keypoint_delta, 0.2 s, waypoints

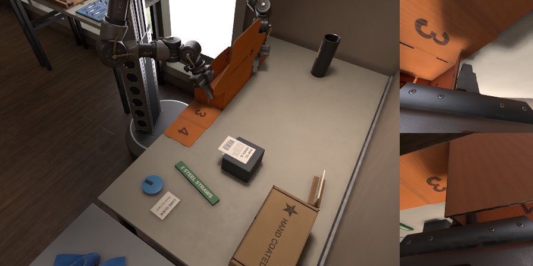R 57 821 908, 40 88 -26, 55 0 83, 2. L 281 852 1134, -8 81 -58, 99 0 -14, 0. Base. Camera 884, 1 76 65, 100 -1 0

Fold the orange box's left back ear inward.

R499506499504498501499499493 L468486510517500501516500496 B500500500
